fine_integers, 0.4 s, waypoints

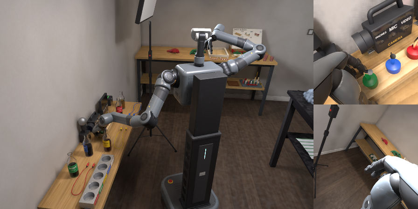R 506 -315 518, 0 0 -100, 100 0 0, 96, tips 17 -13 122, 29 106 123, 6 107 125, -18 107 121. L 230 661 24, 16 -22 -96, -50 -86 12, 34, tips 17 -11 124, 27 -80 125, 6 -44 75, -13 -40 67. Base. Camera -1252 681 1084, 84 -26 -49, -29 -96 1
50614,-31459,51763,-22225,-22178,-17,9600,1683,-1273,12193,2906,10597,12349,560,10701,12461,-1797,10680,12108,23023,66128,2390,28527,-7399,3221,3423,1679,-1105,12390,2653,-7974,12517,560,-4381,7512,-1309,-4010,6666,0,0,0

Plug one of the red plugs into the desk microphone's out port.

50618,-31465,51759,-22224,-22178,-18,9600,1682,-1266,12195,2905,10594,12350,560,10697,12462,-1797,10676,12109,23015,66133,2395,28527,-7397,3220,1263,2076,-5488,11083,2330,-3626,10801,560,-4381,7212,-1309,-4010,6366,9,0,-4
